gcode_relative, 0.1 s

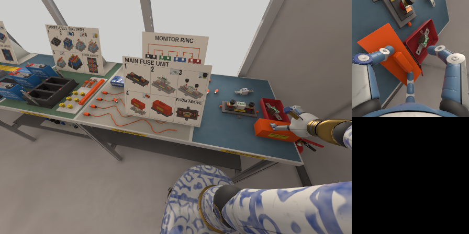R 430 -251 91, 70 -1 -72, 35 -87 34, 80, tips 0 -48 146, 41 24 146, -41 24 147. Base. Camera 13 166 542, 60 13 -79, 21 -98 0

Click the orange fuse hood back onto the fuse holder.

G91 G1 X0.0 Y0.0 Z0.0 A0.0 B0.0 C0.0 S79.2
M100 (thumb) 0.0 1.6 0.0
M100 (index) -1.1 -0.6 0.0
M100 (middle) 1.1 -0.6 0.0
